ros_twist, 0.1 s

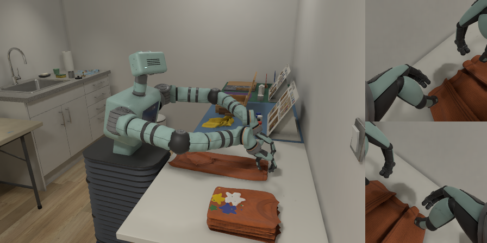R 715 -58 50, -1 21 -98, 100 2 0, 30, tips 13 18 104, 18 61 105, 4 61 105. L 709 70 50, 0 -21 -98, -100 -2 0, 30, tips 13 -18 104, 18 -60 105, 4 -61 105. Base. Camera 737 -1189 690, -31 88 -35, 94 33 -3

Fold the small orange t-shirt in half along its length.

right_twist: {linear: {x: 0.012, y: -0.016, z: -0.033}, angular: {x: -0.06, y: 0.07, z: 0.00}}
right_gripper: {position: 0.030}
right_thumb: {thumb_x: 0.000, thumb_y: 0.000, thumb_z: 0.000}
right_index: {index_x: 0.000, index_y: 0.000, index_z: 0.000}
right_middle: {middle_x: 0.000, middle_y: 0.000, middle_z: 0.000}
left_twist: {linear: {x: 0.036, y: -0.007, z: -0.034}, angular: {x: 0.00, y: 0.00, z: 0.00}}
left_gripper: {position: 0.030}
left_thumb: {thumb_x: 0.000, thumb_y: 0.000, thumb_z: 0.000}
left_index: {index_x: 0.000, index_y: 0.000, index_z: 0.000}
left_middle: {middle_x: 0.000, middle_y: 0.000, middle_z: 0.000}
cmd_vel: {linear: {x: 0.000, y: 0.000}, angular: {z: 0.00}}
